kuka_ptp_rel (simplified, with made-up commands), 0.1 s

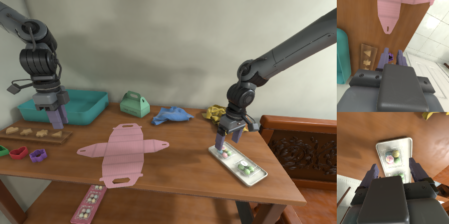R joints 51 59 -102 94 -45 -22 79, 333 -360 66, 0 0 -100, 63 -78 0, 87. L joints 68 56 -123 130 -53 -41 77, 203 249 161, 0 0 -100, -97 -24 0, 25. Torso joints 613. Base. Camera -198 -188 474, 87 12 -48, 16 -99 4

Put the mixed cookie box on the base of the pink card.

R: PTP_REL {A1 -0.05, A2 0.10, A3 0.02, A4 -0.05, A5 0.07, A6 0.09, A7 0.03}
